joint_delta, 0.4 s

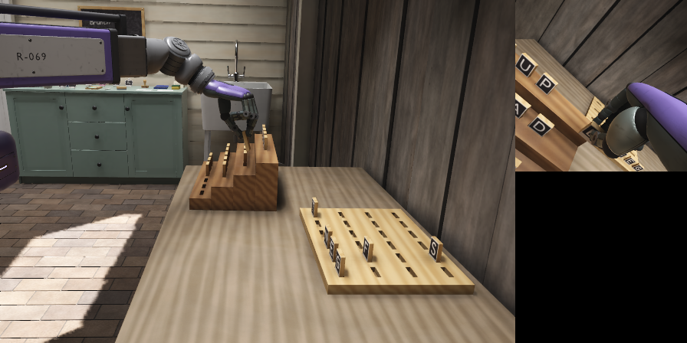R joints -52 89 52 -48 -62 61, 540 422 188, 27 -8 -96, 96 4 27, 4, tips 14 37 122, 21 57 121, 4 55 124, -9 31 78, -18 32 70. Torso joints 658. Base. Camera 526 -543 382, 5 96 -29, 100 -4 3

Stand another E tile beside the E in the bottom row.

R392485523438431588496t499508497i500497499m500495498r500500499l500500501 B500500500
